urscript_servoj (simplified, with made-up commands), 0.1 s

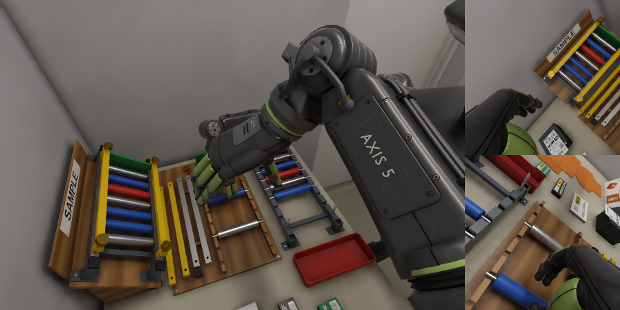R joints 52 35 -45 74 86 -94 -78, 499 -213 70, 2 -10 -99, -26 96 -10, 29, tips 15 24 124, 23 68 125, 7 69 125, -10 40 66, -22 39 60. L joints 124 32 -82 101 89 -97 69, 457 90 459, 0 0 -100, -100 0 0, 96, tips 15 12 123, 21 -106 124, 4 -106 125, -13 -107 122, -28 -104 102. Torso joints 463. Base. Camera 456 355 782, 2 -72 -70, -100 3 -6
right: servoj([0.9154, 0.6158, -0.7895, 1.2885, 1.5012, -1.6337, -1.3605])
right: rq_move(177)
right: set_thumb([0.015, 0.024, 0.124])
right: set_index([0.023, 0.068, 0.125])
right: set_middle([0.007, 0.069, 0.125])
right: set_ring([-0.010, 0.040, 0.066])
right: set_little([-0.022, 0.039, 0.060])
left: servoj([2.1698, 0.5541, -1.4322, 1.7589, 1.5528, -1.6906, 1.1998])
left: rq_move(0)
left: set_thumb([0.015, 0.012, 0.123])
left: set_index([0.021, -0.106, 0.124])
left: set_middle([0.004, -0.106, 0.125])
left: set_ring([-0.013, -0.107, 0.122])
left: set_little([-0.028, -0.104, 0.102])
set_torso([0.463])
set_base([0.000, 0.000, 0.0000])

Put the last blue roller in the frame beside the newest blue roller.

right: servoj([0.9267, 0.5952, -0.7964, 1.2347, 1.4857, -1.6221, -1.3957])
right: rq_move(176)
right: set_index([0.023, 0.069, 0.125])
right: set_ring([-0.010, 0.041, 0.065])
right: set_little([-0.021, 0.039, 0.059])
left: servoj([2.1708, 0.5549, -1.4311, 1.7610, 1.5544, -1.6915, 1.2013])
